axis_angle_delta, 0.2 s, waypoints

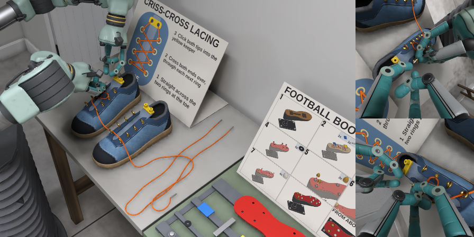R 498 143 114, 61 39 -69, -57 -39 -72, 8, tips 0 24 112, 6 2 144, -5 2 144. L 526 169 140, -31 -37 -87, -78 -43 46, 21, tips 0 -28 102, 12 -7 146, -12 -7 146. Base. Camera 461 -954 1000, 18 69 -70, 97 -26 0

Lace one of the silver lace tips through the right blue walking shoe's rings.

right position: 0.0 0.0 0.0; rotation: -0.71 -0.38 0.59 0.1; gripper: 1.0; thumb: 0.0 0.0 0.1; index: -1.3 0.1 -0.8; middle: 1.4 0.0 -0.8
left position: 0.0 0.0 0.0; gripper: 2.1; thumb: 0.0 0.0 -0.2; index: 0.1 0.0 0.0; middle: -0.1 0.0 0.0
base: 0.0 0.0 0.0
